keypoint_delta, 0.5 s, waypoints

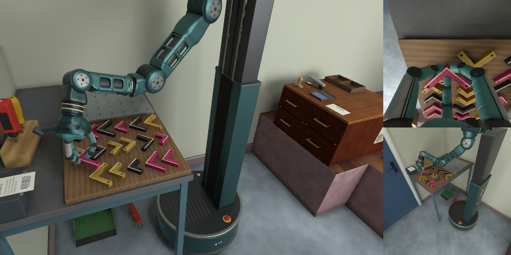R -324 552 637, 0 100 1, 11 -1 99, 16, tips 0 -17 151, 14 8 152, -14 8 152. Base. Camera 1487, 4 55 84, 100 -6 0

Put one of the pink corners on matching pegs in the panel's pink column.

R500501500502499516498499485t500510495i484492491m518490489 B500500500
